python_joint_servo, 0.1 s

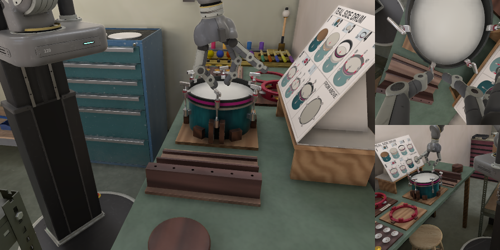R joints -27 29 3 113 -5 35 -39, 517 285 210, 10 13 -99, 55 82 16, 19, tips 0 -22 176, 30 124 157, 0 20 178, -30 122 159. Torso joints 891. Base. Camera 954 -342 468, -59 65 -47, 75 66 -2
arm.servo_j([-0.480, 0.509, 0.055, 1.965, -0.080, 0.605, -0.672])
arm.gripper.move(0.019)
arm.move_thumb(0.000, -0.022, 0.176)
arm.move_index(0.030, 0.124, 0.157)
arm.move_middle(0.000, 0.020, 0.178)
arm.move_ring(-0.030, 0.122, 0.159)
torso.move(0.891)
base.move(0.000, 0.000, 0.000)

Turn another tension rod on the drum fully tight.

arm.servo_j([-0.406, 0.545, 0.107, 1.970, -0.075, 0.578, -0.801])
arm.gripper.move(0.020)
arm.move_index(0.030, 0.124, 0.158)
arm.move_ring(-0.030, 0.126, 0.156)
